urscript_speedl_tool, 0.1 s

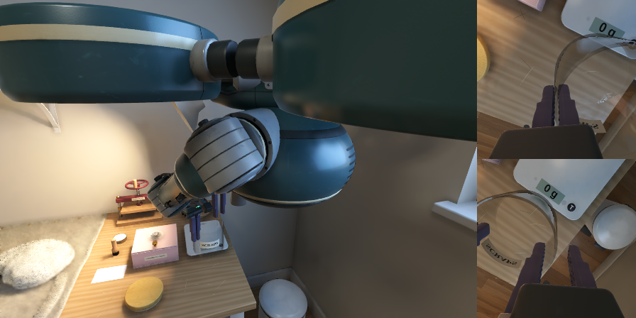R -66 447 748, 0 100 0, 68 0 73, 26. L -143 499 668, 0 100 0, 69 0 73, 4. Camera 647, 0 30 95, 100 -2 0

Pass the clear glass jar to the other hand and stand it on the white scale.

speedl(in_tool([-0.003, -0.002, 0.020, 0.00, 0.00, 0.00]), a=5) # right
rq_move(173) # right
speedl(in_tool([0.000, 0.000, 0.000, 0.00, 0.00, 0.00]), a=5) # left
rq_move(255) # left
